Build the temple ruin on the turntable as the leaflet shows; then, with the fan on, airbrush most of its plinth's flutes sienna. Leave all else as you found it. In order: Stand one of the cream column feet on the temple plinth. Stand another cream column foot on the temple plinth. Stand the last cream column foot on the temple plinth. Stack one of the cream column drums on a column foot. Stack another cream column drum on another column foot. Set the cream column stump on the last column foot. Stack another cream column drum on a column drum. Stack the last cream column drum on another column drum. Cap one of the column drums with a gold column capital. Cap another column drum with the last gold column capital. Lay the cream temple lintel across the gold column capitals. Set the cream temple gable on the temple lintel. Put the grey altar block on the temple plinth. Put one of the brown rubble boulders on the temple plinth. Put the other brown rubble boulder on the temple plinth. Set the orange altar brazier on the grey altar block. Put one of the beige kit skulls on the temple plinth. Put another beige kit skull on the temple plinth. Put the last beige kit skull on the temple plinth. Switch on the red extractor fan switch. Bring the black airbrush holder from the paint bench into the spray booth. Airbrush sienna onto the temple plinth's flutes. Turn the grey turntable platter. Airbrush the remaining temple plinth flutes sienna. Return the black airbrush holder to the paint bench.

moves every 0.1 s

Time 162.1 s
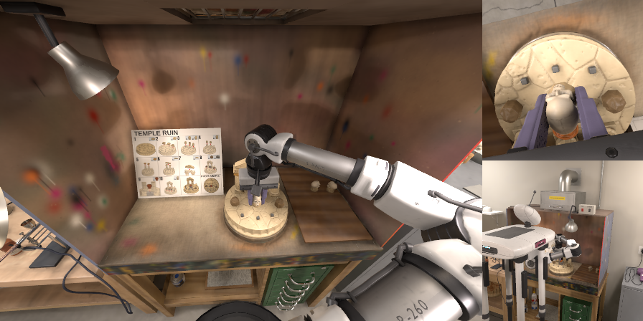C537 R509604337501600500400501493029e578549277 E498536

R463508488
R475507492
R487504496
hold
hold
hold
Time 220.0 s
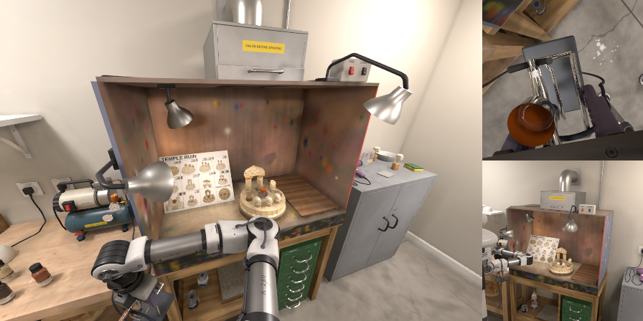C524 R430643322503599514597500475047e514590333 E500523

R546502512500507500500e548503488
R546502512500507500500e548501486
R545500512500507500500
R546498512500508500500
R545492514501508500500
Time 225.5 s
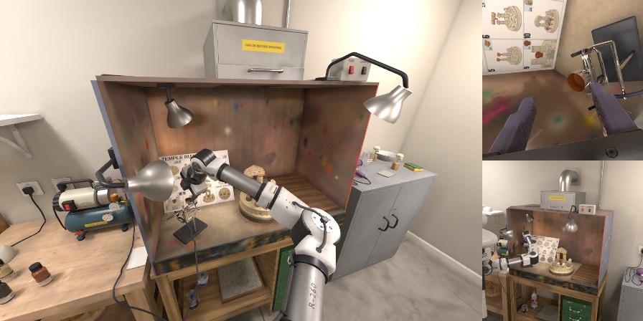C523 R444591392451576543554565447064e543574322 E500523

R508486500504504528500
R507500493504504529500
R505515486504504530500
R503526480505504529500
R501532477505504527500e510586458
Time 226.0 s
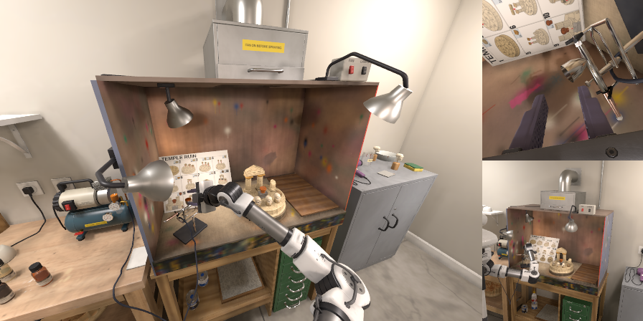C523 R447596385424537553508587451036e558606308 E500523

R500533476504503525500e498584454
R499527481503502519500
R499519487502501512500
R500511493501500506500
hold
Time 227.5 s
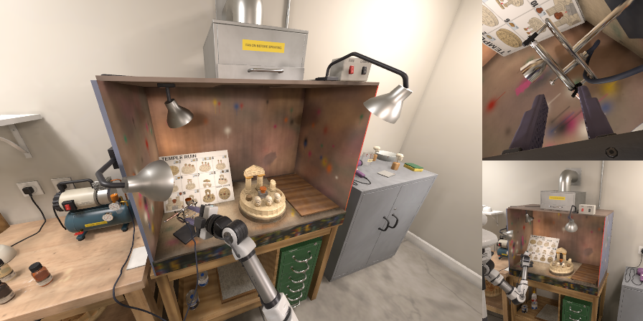C523 R447607378419514557484588455036e539652287 E500523

R500500500
hold
hold
hold
hold
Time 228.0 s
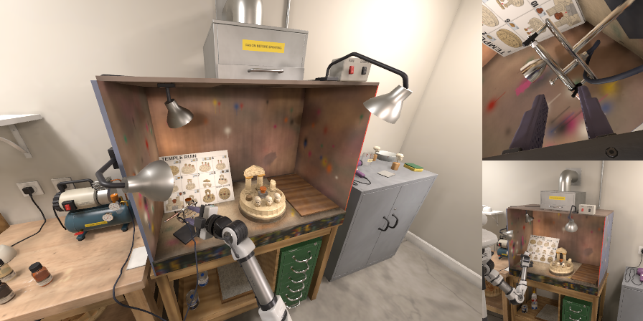C523 R447607378419514557484588455036e535655286 E500523

hold
hold
hold
hold
hold
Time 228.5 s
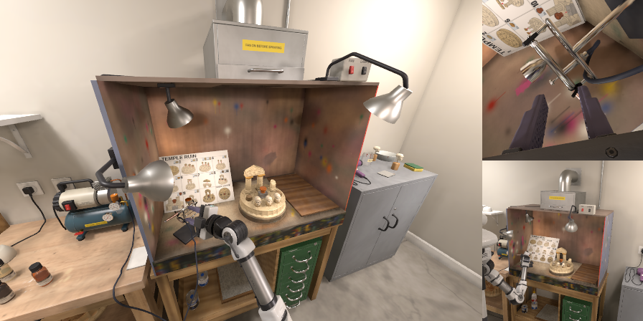C523 R447607378419514557484588455036e535655286 E500523

hold
hold
hold
hold
hold
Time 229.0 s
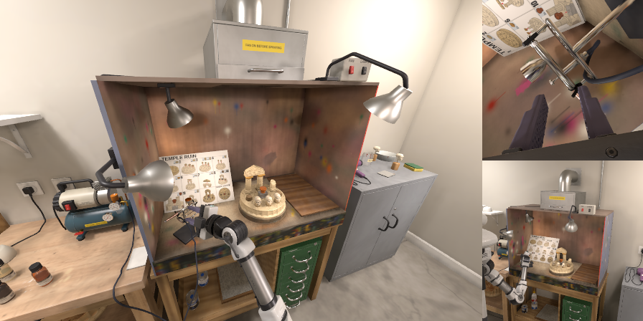C523 R447607378419514557484588455036e535655286 E500523

hold
hold
hold
hold
hold
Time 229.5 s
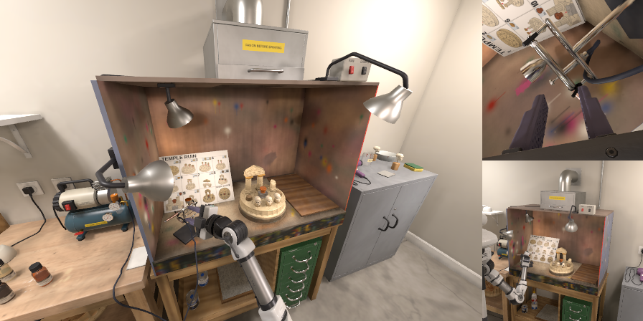C523 R447607378419514557484588455036e535655286 E500523

hold
hold
hold
R494501505
R488502510501501500500
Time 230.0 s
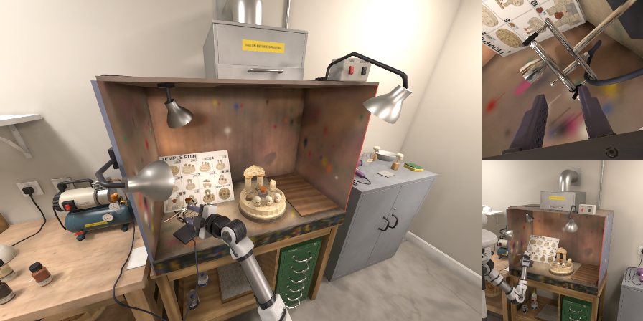C523 R445607380419514557484588456036e535654287 E500523

R486503512501502500500
R486503512
R487503511
R488502509
R489502508502501502500
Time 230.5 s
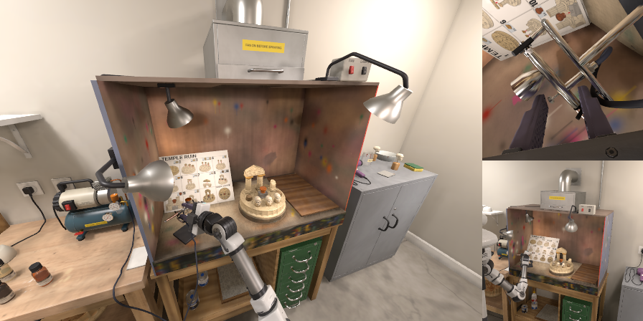C523 R438608386420513558483589457036e532652292 E500523

R490501506503501504500
R493501505504500506500
R495500504505500506500
R497501502503500504500
hold
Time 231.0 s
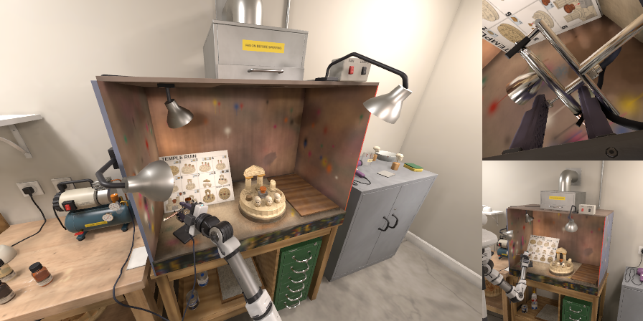C523 R435608388419502559475589462036e528655291 E500523

hold
R499501501500500500464
hold
hold
hold
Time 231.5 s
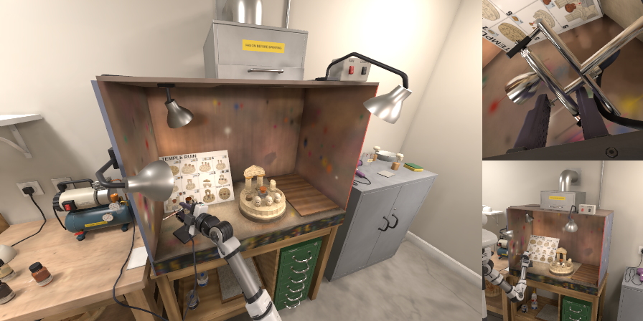C523 R435608388419502559475589463030e528655291 E500523

R500502500
hold
hold
hold
R500501500
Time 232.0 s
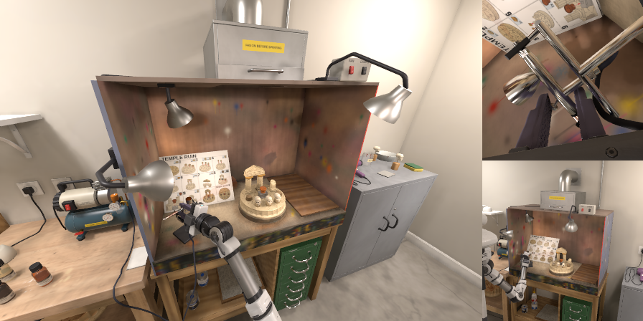C523 R435608388419502559475589463027e528655291 E500523

R500503500498500502500
R500504500495501503500
R500506500493501504500
R499506501492500505500
R499504501493500504500
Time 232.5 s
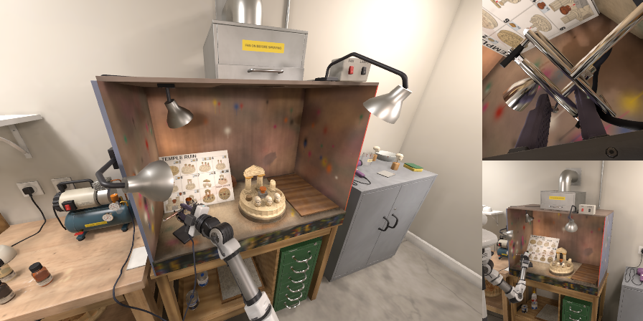C523 R436609388419502559470585457028e527656290 E500523

R499503500496500502500
hold
hold
R502498501494498501500
R505493503489497501500
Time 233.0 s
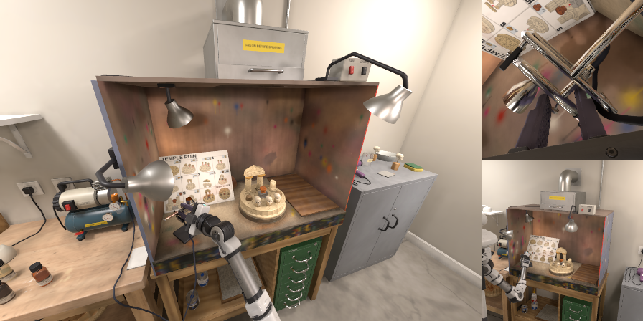C523 R436609388418505558470581450028e527655291 E500523

R505489503486498504500
R503486502486500507500
R501483500489500507500
R501478500493500505500
R504473500498498503500
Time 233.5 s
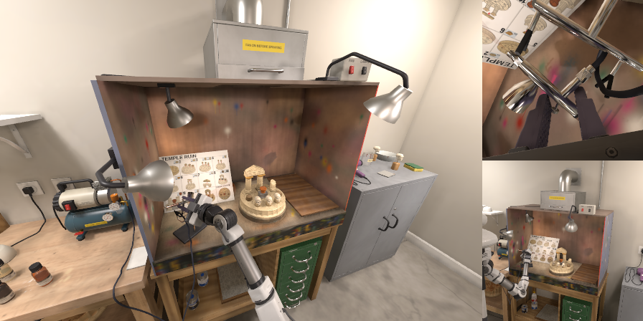C523 R438599389417508555463567435028e529650297 E500523

R509470499502496502500
R520478495503493503500
R530489494502491504500
R533501504501493504500
R532510518499497503500
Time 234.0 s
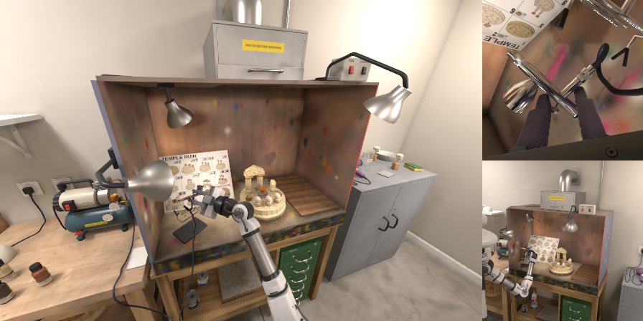C523 R451593389411501545467567433028e535646298 E500523

R529518531498501502500
R528522539497504502500
R525525542497507501500
R522525543498510501500
R519526541499514500500
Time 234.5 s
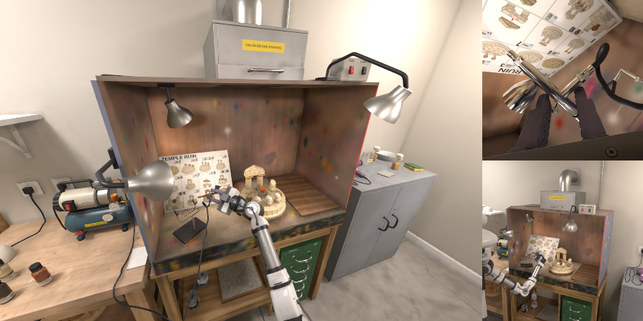C523 R465605411416501555458563435028e535645300 E500523

R517526539500517499500
R514525536501518499500
R511522532502519498500
R506516527502520498500e487508499
R501509521501519498500e482509500
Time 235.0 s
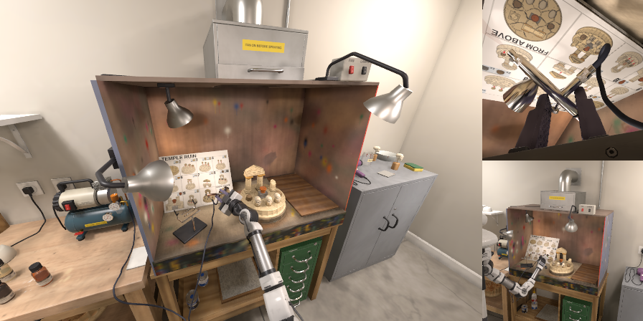C523 R471616428440502580440565453028e530647300 E500523

R498503513501518498500
R498498505502516498500
R497498493
R495498484501500500500
R496498480501496501500
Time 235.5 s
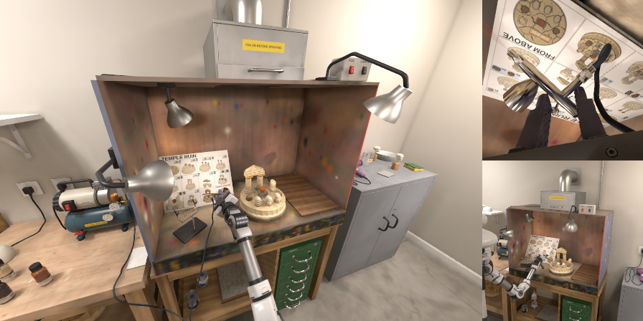C523 R469616426452501588435567464027e522653297 E500523

R497498479500495501500
R498499478500495500500
R501499478500496500500
R502499478500496500500
R502499478500496500500
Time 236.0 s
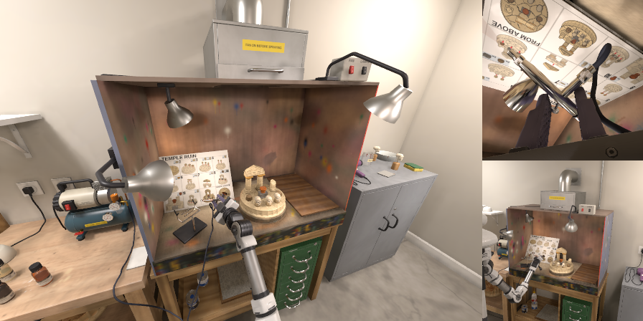C523 R470616414446501584438567459027e524658289 E500523

R504500479500496500500
R506500479500495500500
R508500478500494500500
R510499477500493500500
R511499477500492500500
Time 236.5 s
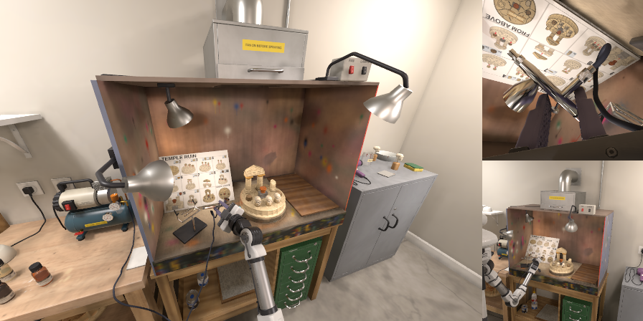C523 R474616402437501578442566452027e525662280 E500523

R512499477500491500500
R514499478500491500500
R516499478500491500500
R518499479501491500500
R519499480501492500500
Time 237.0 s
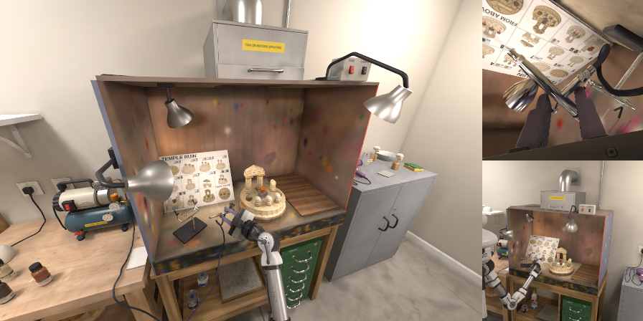C523 R482616389426501567451567444028e528664274 E500523

R520499481500492500500
R521499482499491500500
R522499484500491500500e514495497
R523500485500491500500
R524500485500491500500
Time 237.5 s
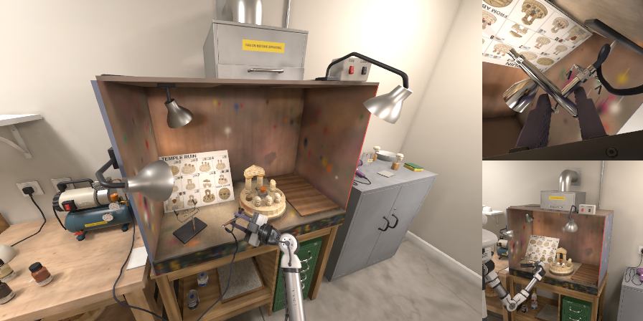C523 R493616380416501554461567437028e533662271 E500523

R525500487500491501500
R524499488500491500500
R525499490500492500500
R526500491500492500500
R526500492500491500500
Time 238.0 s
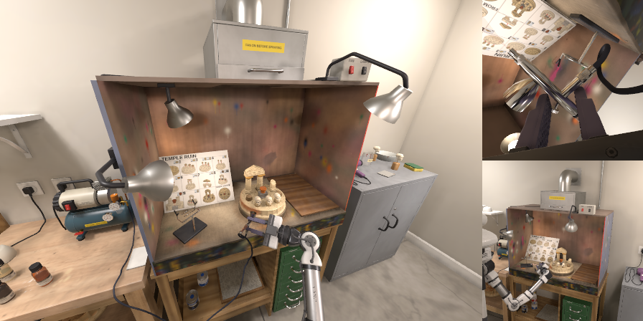C523 R507616374408501540471567432028e541658272 E500523

R527499493500491500500
R526500495500491500500
R526500497500492500500
R525499498500493500500
R524499499500494500500
